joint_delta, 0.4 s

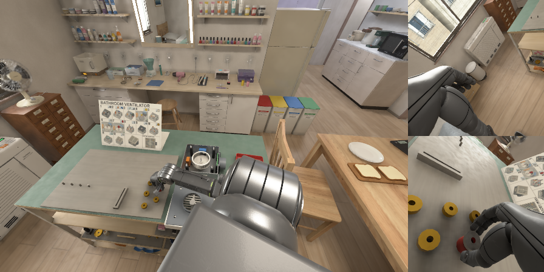R joints 0 28 -7 89 17 -49 16, 485 -334 40, 0 0 -100, 99 -12 0, 35, tips 13 16 105, 20 63 105, 6 63 105, -8 34 56, -18 33 50. L joints -57 73 75 129 79 -75 23, 384 415 420, 0 0 -100, -100 0 0, 81, tips 13 10 103, 18 -89 104, 3 -90 105, -11 -90 102, -24 -88 86. Torso joints 880. Base. Head -62 42. Camera 91 -73 757, 34 -66 -67, -89 -46 0

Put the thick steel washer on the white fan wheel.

R500500500500500500500486t500507499i500493500m500493500r499500499l500500500 B500500500 E501500
